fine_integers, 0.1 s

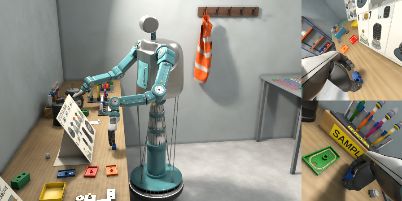R 577 -278 881, 0 0 -100, 95 -30 0, 39, tips 15 19 125, 21 71 125, 4 75 125. L 507 510 907, 0 0 -100, -32 -95 0, 49, tips 15 -14 124, 21 -79 126, 4 -79 125. Base. Camera 881 1978 1639, -37 -88 -31, -92 39 0
57667,-27795,88104,-25290,-18620,40,3897,1534,1919,12468,2109,7124,12542,412,7507,12506,50689,50965,90718,-30982,5153,54,4918,1496,-1444,12406,2122,-7863,12556,409,-7860,12520,0,0,0

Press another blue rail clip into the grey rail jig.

57662,-27801,88145,-25332,-18564,43,2658,1538,2733,12319,2108,6866,12490,413,7258,12460,50692,50964,90717,-30983,5152,53,4957,1491,-1431,12448,2118,-7908,12557,413,-7865,12515,0,-2,-1
